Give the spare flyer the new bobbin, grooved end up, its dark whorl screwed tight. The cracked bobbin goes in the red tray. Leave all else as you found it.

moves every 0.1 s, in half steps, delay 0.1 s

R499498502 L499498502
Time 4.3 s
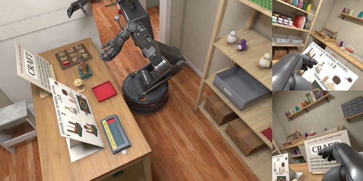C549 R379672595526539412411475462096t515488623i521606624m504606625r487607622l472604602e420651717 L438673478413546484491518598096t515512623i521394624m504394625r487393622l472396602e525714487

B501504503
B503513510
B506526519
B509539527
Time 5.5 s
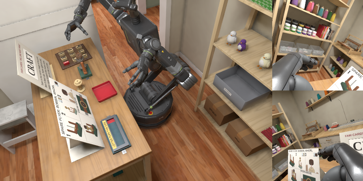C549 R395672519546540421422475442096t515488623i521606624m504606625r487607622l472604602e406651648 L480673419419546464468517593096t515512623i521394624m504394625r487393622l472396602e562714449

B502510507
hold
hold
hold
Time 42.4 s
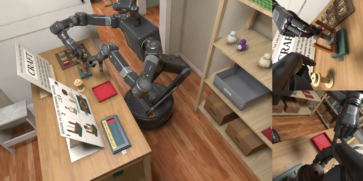C549 R380714527500600500579500439039t516520625i524575626m506573625r490543556l478542551e379688609 L414718491472593476582510444072t515512623i515394624m506456574r490460566l479461560e492705433

R501498503501566498500t500498500i500502500m500502500
R501498503500592500500t500496500i500504500m500504500e510480576
R503498503500606500500t500494500i500505500m500506500r500498503l501498502
R503496503500606500500t500496500i500503500m500504500r500497504l500499503e520454565
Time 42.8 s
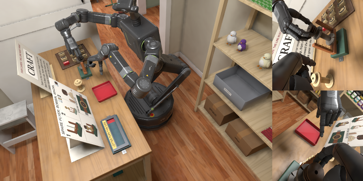C549 R380714527500600501532501405047t516516625i524579626m506578626r490542557l478541551e381685623 L414718491472593476582510444072t515512623i515394624m506456574r490460566l479461560e493705433

R504498501498602499500r500498506l501498506
R502496501498600499500e522442521
R504498501500602500500r500500502l500500502
R504496501500602500500r500500502l500500502
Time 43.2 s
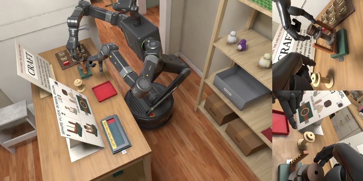C549 R380713528500600500462500408051t515514625i524580626m506579626r490540563l479539557e385674628 L414718491472593476582510444072t515512623i515394624m506456574r490460566l479461560e493705433

R504500501500606500500r500500502
R502498501500610500500l501499502e517438432
R502498501500614500500r500500502
R502496501502618501500l500500501e527438399
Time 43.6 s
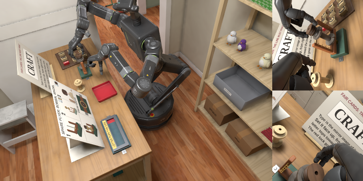C549 R380714528501600499408500460051t516514625i524580626m506579626r490540565l479539559e388662617 L414718491472593476582510444072t515512623i515394624m506456574r490460566l479461560e493705433

R504496501502618501500e536442387
R504498501502618501500
R504498500503618499500e545460391
R504500501503616499500e559458396
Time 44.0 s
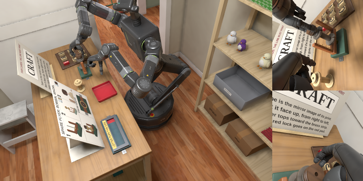C549 R381714528500600499408501540051t516514625i524580626m506579626r490540566l479539559e395653595 L414718491472593476582510444072t515512623i515394624m506456574r490460566l479461560e493705433

R504496501503618499500e551476406
R504498501501616498500
R502498501500610500500
R501500503502574501500
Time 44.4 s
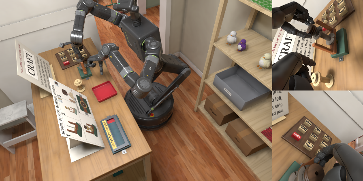C549 R381714527500600500466500594051t516514625i524580626m506579626r490540566l479539559e401652579 L414718491472593476582510444072t515512623i515394624m506456574r490460566l479461560e493705433

hold
R503496503500506500500
hold
R501498503
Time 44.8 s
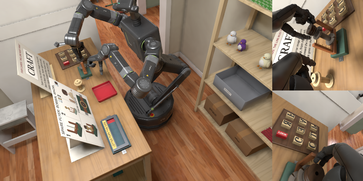C549 R381713527500600500480500598051t516514625i524580626m506579626r490540566l479539559e402653577 L414718491472593476582510444072t515512623i515394624m506456574r490460566l479461560e493705433

R499500502500498500500t499505500i500494500m500495500
R499500502498496499500
R501498503498494499500t500505500i499494500m500495500
R500498504500490500500t500505500i499495500m500495500
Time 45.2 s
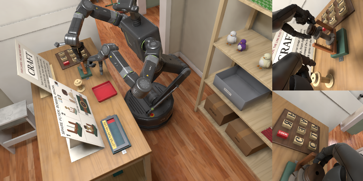C549 R381714527500600500478500598041t515518625i524574626m506575626r490540566l479539559e401653577 L414718491472593476582510444072t515512623i515394624m506456574r490460566l479461560e493705433

R500498504500480500500t500505500e505490504
R501498503500466500500t500506499i500495499m500497499
R501498503500444500500t501521495i499488497m500491497r500500498l500500498
R500498504500416500500t503533489i498482495m500485494r500500497l501500497
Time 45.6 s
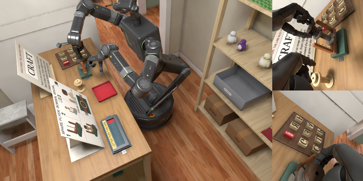C549 R381714527500600500455500589037t515520625i524572626m506572625r490540565l478539559e402651580 L414718491472593476582510444072t515512623i515394624m506456574r490460566l479461560e493705433

R500496504498396499500t502530491i498484496m500487495e489480569
R500496504498388499500t502528492i498483496m500486496r500500497l501501497
R499496504499384502500t502525493i499485496m500488496r500500497
R499496504499384502500t501522494i499487497m500490497l500500498e473510601
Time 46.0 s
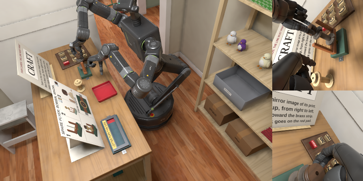C549 R381714527500600500405500532036t515520625i524572626m506571625r490540561l479540555e398649597 L414718491472593476582510444072t515512623i515394624m506456574r490460566l479461560e493705433

R499496504500386500500t501518496i499489498m500492498r500500497l500500498
R499496502498386499500t500515497i499491498m500494498l500500498
R499496502498386499500t500513498i499492499m500495499r500501497l500501498e467554603
R499498502498388499500t500511498i499493499m500495499l500501498
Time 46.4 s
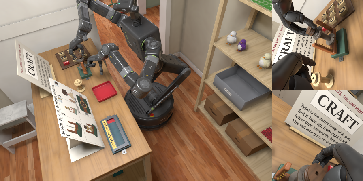C549 R381714527500600500412500453037t515520625i524572626m506572625r491540558l479540553e392656618 L414718491472593476582510444072t515512623i515394624m506456574r490460566l479461560e493705433

R499498502498394499500t500511498m500496499
R499498502498400499500t500510499r499501499l500501499e478562552
R499496502498404499500t500510498e476566529
R500496500500402500500t500511498r499501499e464590504
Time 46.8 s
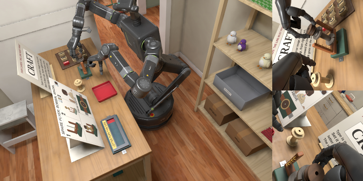C549 R381713527499600500465500406037t515520625i524572626m506572626r490542557l478541551e387669629 L414718491472593476582510444072t515512623i515394624m506456574r490460566l479461560e493705433

R500498500501402498500r500502499e459608478
R499498502499398497500
R499498502499390497500t500512497i499492498m500495498
R502498501501386498500
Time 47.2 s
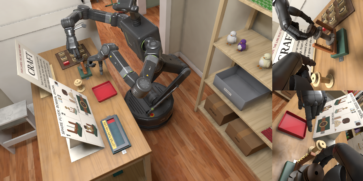C549 R380713527499600500536500407037t516521624i524573626m506572626r490543556l478542551e381686622 L414718491472593476582510444072t515512623i515394624m506456574r490460566l479461560e493705433

R504498501501384496500t499512498i498489498m500494498
R504496501501412496500t500516496i498487497m500491497e496508419
R502496501501456498500t501522495i498484497m500489497
R501496503500488500500
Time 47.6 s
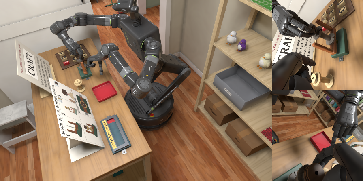C549 R381713527500600500582500443036t515521624i524572626m506571625r490543556l478542551e379689608 L414718491472593476582510444072t515512623i515394624m506456574r490460566l479461560e493705433

hold
Rt502520495i498487496m499491497
Rt502513498i499491498m500494498
R501498503500504500500t500504500i500497500m500498500
R501498503500512500500t500499500i500501500m501500500
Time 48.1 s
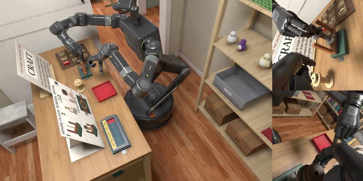C549 R381713527500600500582499443036t514521624i524572626m506572625r490543556l478542551e379689608 L414718491472593476582510444072t515512623i515394624m506456574r490460566l479461560e493705433

R501498503500528500500t500499500i500501500m500501500
R501498503500546500500t500498500i500502500m500502500
R500498504500576500500t501498500i500502500m500502500
R501498503500600500500t501494500i499508500m500506500r500499502l500499501e512474577
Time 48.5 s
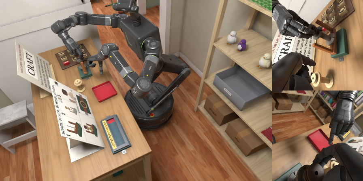C549 R380713527500600500566500425041t514518625i525575626m507574626r490543556l478542551e379688616 L414718491472593476582510444072t515512623i515394624m506456574r490460566l479461560e493705433

R501496503500610500500t501495500i499507499r500497503
R503496503500608500500t500497500i499504499r500498507l501498505e521448557
R504498501497604501500i500499500l501499503
R502498501497602501500i500498500r500500503
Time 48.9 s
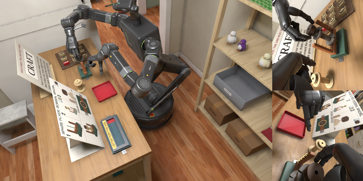C549 R380713528500600501496501400052t515514625i524581625m507580626r490541561l479540554e384679628 L414718491472593476582510444072t515512623i515394624m506456574r490460566l479461560e493706433

R504498501500602500500r500500502l500500502e516444491
R504496501500604500500r500500502
R504496500500608500500e517434442
R503498499500612500500r500500502l500500502
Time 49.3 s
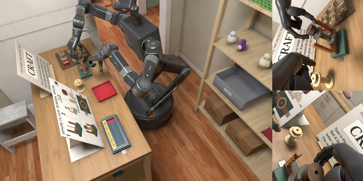C549 R381713528500600500431500428051t515513624i524579626m507580626r490541564l478539557e387667623 L414718491472593476582510444072t515512623i515394624m506456574r490460566l479461560e493705433

R502498501502616501500e522440403
R502498501502616501500l500500502e531440394
R504496501502616501500
R506498502502618501500e544456390
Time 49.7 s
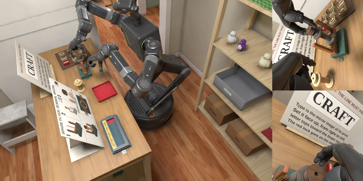C549 R380713528500600499400500500051t515513624i524579626m507580626r490541566l478539559e392656603 L414718491472593476582510444072t515512623i515394624m506456574r490460566l479461560e492706433

R504498501503616499500e557452395
R504498501503616499500e554466403
R504496501500618500500
R504498501500618500500e516520425
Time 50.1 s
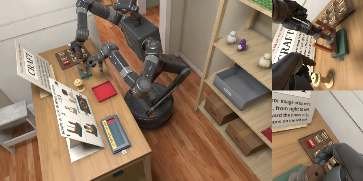C549 R381713527500600500432500573051t515513624i524579626m507580626r490541566l478539559e401650584 L414718491472593476582510444072t515512623i515394624m506456574r490460566l479461560e493705433

R502500501501596498500e514518445
R500498500501550498500
R501498503500516500500
hold
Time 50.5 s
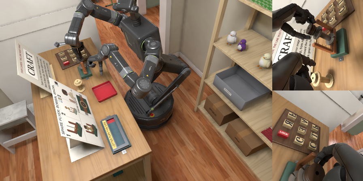C549 R381713527501600500480500598051t515513624i524579626m507580626r490541566l478539559e403652577 L414718491472593476582510444072t515512623i515394624m506456574r490460566l479461560e492705433

hold
R501498503500496500500t500502500i500498500m500497500
R499498502500494500500t500505500i500495500m500494500
R501498503500490500500i500495500
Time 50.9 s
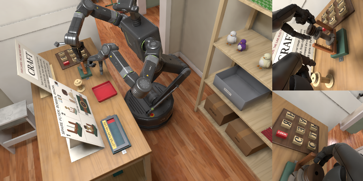C549 R381713527500600500479500598049t515514625i524578626m507578626r490541566l478539559e403652577 L414718491472593476582510444072t515512623i515394624m506456574r490460566l479461560e492705433

R500498504500486500500t500505500i500495500m500494500
R500498504500472500500t500504500i500495500
R500498504500456500500t500504500m500498499
R501498503498426499500t501515497i499493498m500493497r500500499l501500499e498480540
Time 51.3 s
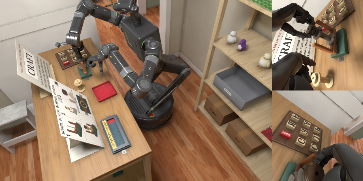C549 R381713527500600500464500593039t515518625i524573626m506573626r490541566l478539559e402651580 L414718491472593476582510444072t515512623i515394624m506456574r490460566l479461560e493705433

R501498503498402499500t503530491i499486496m499486494r500500497l501500497
R500496504499390502500t503536488i498482495m499483494
R499496504499386502500t503532490i498483496m499484495r500500497e479492588
R499496504500384500500t502531490i498482496m500484495r500500497l500500498
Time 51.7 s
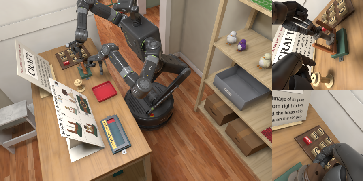C549 R381714527500600500413500550035t515521624i524572625m506571625r490541563l479539557e400647594 L414718491472593476582510444072t515512623i515394624m506456574r490460566l479461560e493705433

R499496504498386499500t502528492i499485497m500487496l501501498e469520606
R499496502498386499500t501523494i499488497m500489497r500500497l501501498
R499496502498386499500t501517496i499491498m500492498l500501498e467548605
R499496502500388500500t500513497i499493498m500494498r500501497l500500498
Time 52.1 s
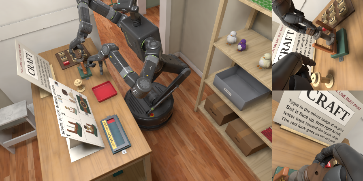C549 R381713528501600500404501471035t515521625i524572626m506571625r490541560l479540554e393654616 L414718491472593476582510444072t515512623i515394624m506456574r490460566l479461560e493705433

R501496503500390500500t500508498i499495499m500496499l500500498
R501496503498394499500t499507498l500501498e475566561
R499496502498400499500t499511498i499492499m500494499r499501499
R502496501498404499500t500518496i499489498m500491497e468580516
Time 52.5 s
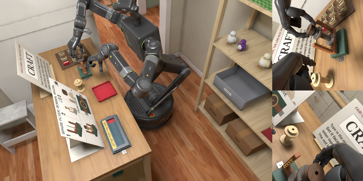C549 R380713527500600501452500413037t515520624i523573626m506571625r490542557l479541552e388666629 L414718491472593476582510444072t515512623i515394624m506456574r490460566l479461560e493705433

R502496501499402497500t501526493i499485496m500487495e457606490
R500498500499400497500t501524494m500488496r500501499e461600468 Le500496500
R502498501501394498500t501515497i499490498m500492498
R502496501500386500500t501517497i498490498m500492498
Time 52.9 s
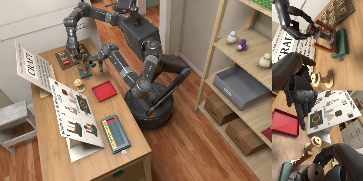C549 R380713527500600500519500402035t515521624i524572625m506571625r490543557l478542551e381684624 L414718491472593476582510444072t515512623i515394624m506456574r490460566l479461560e493705433

R502498501500384500500t501518496i498489498m500490497
R502498501499398497500i499488498e492514407
R504498501501438498500t501517496m500490497
R503498503500476500500t500515497i499489498m500491498
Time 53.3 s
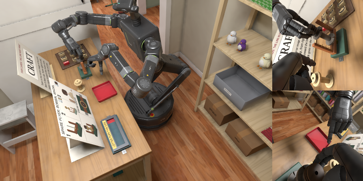C549 R381713527501600500580499440036t515521624i524573626m506571626r490543556l478542551e379688608 L414718491472593476582510444072t515512623i515394624m506456574r490460566l479461560e493705433

Rt500509498i499493498m500495498
Rt501508499i499494499
Rm500495499
R501498503500504500500t501504500i500497500m500498500
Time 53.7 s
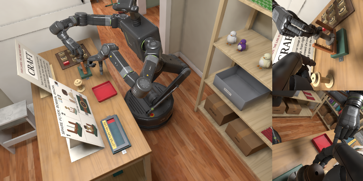C549 R381713527500600500583499444037t514520624i524573626m506572626r490543556l478542551e379688608 L414718491472593476582510444072t515512623i515394624m506456574r490460566l479461560e493705433

R501498503500508500500t500501500i501500500m500500501
R501498503500520500500t500499500i500501500m500501500
R501498503500538500500t500499500i500502500m500502500
R499498502500566500500t501498500i499502500
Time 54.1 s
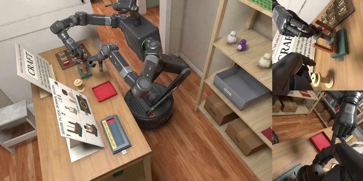C549 R381713527500600500574500433040t513519624i524574626m506574626r490543556l478542551e379688612 L414718491472593476582510444072t515512623i515394624m506456574r490460566l479461560e493705433

R499498504500594500500t501496500i500504500m500504500e510480576
R500498504500606500500t501494500i500506500m500507499r500499502l500499501
R503496503500606500500t501496500i500504499m500505499r500498506l501498505e520454561
R504496501499602502500t501499500r500498506l500499504
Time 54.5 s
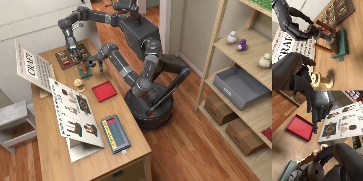C549 R380713528500600501513501401051t514514624i524580626m506580626r490541559l478540553e382682626 L414718491472593476582510444072t515512623i515394624m506456574r490460566l479461560e493705433

R502496501497600501500r500499503l500499503e523440524
R504498501498600499500r500500502l500500502
R504496501498602499500r500500502
R504498500500604500500l500500502
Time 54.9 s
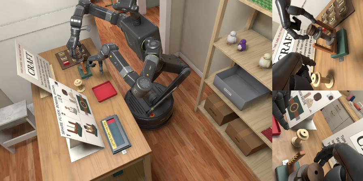C549 R381713528500600500446500416051t515514624i524580625m506580625r490541563l478540557e386671627 L414718491472593476582510444072t515512623i515394624m506456574r490460566l479461560e493705433

R503498499500610500500r500500502e518436430
R502498501502614501500r500500502l500500502
R502496501502616501500e528440397
R504496501502618501500l501500501e535444391
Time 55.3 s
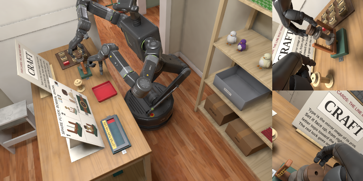C549 R381713528501600499402500479051t515514624i524580625m506580625r490541566l478540559e390659611 L414718491472593476582510444072t515512623i515394624m506456574r490460566l479461560e493705433

R504498501502618501500
R504498501503618499500e542464394
R504500501501618498500e544474399
R504496501500616500500
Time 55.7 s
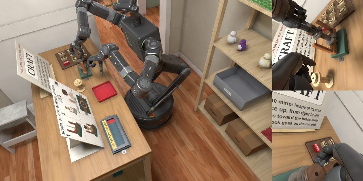C549 R381713528500600499419500558051t515514624i524580625m506580625r490541566l479540559e398651591 L414718491472593476582510444072t515512623i515394624m506456574r490460566l479461560e493705433

R504498501503616499500e532502416
R504498501501612498500
R504496501500574500500
hold
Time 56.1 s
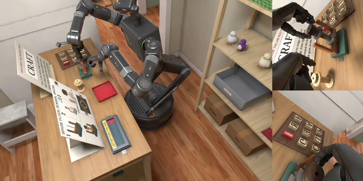C549 R381713527500600500478500597051t515514624i524580625m506580625r490541566l479540559e402653578 L414718491472593476582510444072t515512623i515394624m506456574r490460566l479461560e493705433

hold
R501498503500500500500
hold
hold
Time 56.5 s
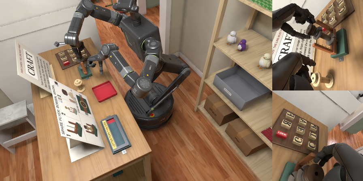C549 R381713527500600500480500598051t515514624i524580625m506580625r490541566l479540559e402653577 L414718491472593476582510444072t515512623i515394624m506456574r490460566l479461560e493705433

hold
R501498503500498500500t500502500i500498500m500498500
R501498503500494500500t500505500i500495500m500495500
R501498503500490500500m500495500e506494502
R500498504500486500500t500505500i500495500m500495500
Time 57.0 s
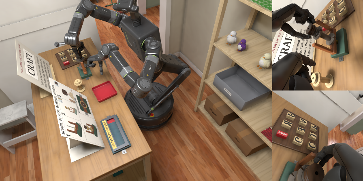C549 R381713527500600500478500597045t515517625i524577625m506577625r490541566l479540559e402653577 L414718491472593476582510444072t515512623i515394624m506456574r490460566l479461560e493705433

R500498504500472500500t500504500i500496500m500495500
R500496504498456499500t500499500i500496500m500496500
R500498504498426499500t501508499i499497500m500497499
R499498504497402501500t502524494i498490498m500490496r500500498l500500498e493478559
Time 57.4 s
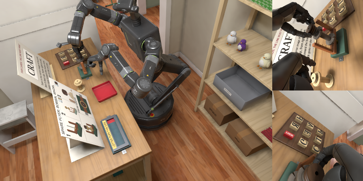C549 R381713528501600500455500589039t515518625i524573625m506572626r490541566l479540559e402650582 L414718491472593476582510444072t515512623i515394624m506456574r490460566l479461560e493705433

R499498502499388502500t504538487i498483496m499484494r500500497
R499496502500386500500t504538486i498482495m499484494l501500497
R499496504500386500500t503537487i498481495m499483494r500500497e472508596
R499496504498386499500t503533489i498482496m500484495r500500497l501501498
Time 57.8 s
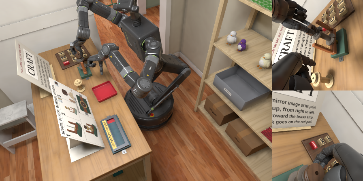C549 R381713527501600500405500531035t515522624i523573625m505571625r490540563l479540556e398649600 L414718491472593476582510444072t515512623i515394624m506456574r490460566l479461560e493705433

R499498504498386499500t502529491i499485497m501487496l500500498e468534608
R499498502500386500500t501524494i499488498m501490497r500500497l500500498
R499498502500388500500t501518496i500491498m500493498l500500498e471556594
R499498502498390499500t500512498i500494499m500495499r500501497l500501498
